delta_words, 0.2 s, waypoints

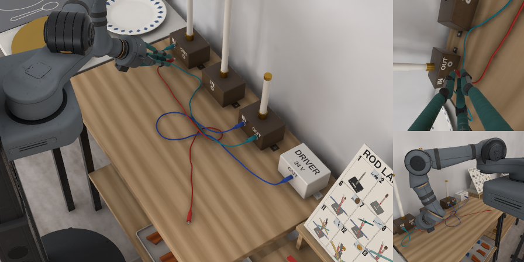R -90 1469 1559, 66 62 42, 20 40 -89, 15. Base. Camera 1523, 1 76 65, 100 -1 0

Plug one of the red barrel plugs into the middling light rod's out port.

R right 15 away 4 tipaway 0 close 15
